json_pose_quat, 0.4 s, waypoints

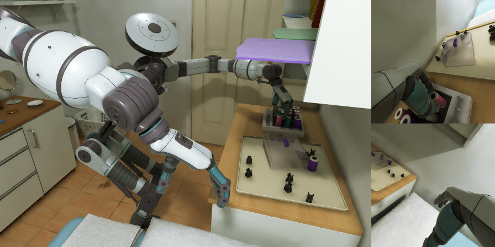R 472 -684 290, 0 0 -100, 100 0 0, 119, tips 21 -14 152, 30 130 154, 6 130 155. L 815 237 95, 1 -1 -100, -70 71 -1, 13, tips 21 -35 153, 23 -81 155, 9 -56 79. Base. Camera 551 -1133 701, -18 87 -45, 98 20 0
{"right": {"position": [0.472, -0.684, 0.290], "rotation": [0.001, 0.707, 0.707, 0.000], "gripper": 0.119, "thumb": [0.021, -0.014, 0.152], "index": [0.030, 0.130, 0.154], "middle": [0.006, 0.130, 0.155]}, "left": {"position": [0.815, 0.237, 0.095], "rotation": [0.002, -0.379, 0.925, -0.005], "gripper": 0.013, "thumb": [0.021, -0.035, 0.153], "index": [0.023, -0.081, 0.155], "middle": [0.009, -0.056, 0.079]}, "base": [0.000, 0.000, 0.000]}

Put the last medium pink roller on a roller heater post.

{"right": {"position": [0.472, -0.685, 0.290]}, "left": {"position": [0.815, 0.236, 0.094], "rotation": [0.003, -0.379, 0.925, -0.006], "gripper": 0.016, "thumb": [0.021, -0.033, 0.153], "index": [0.023, -0.082, 0.155]}}
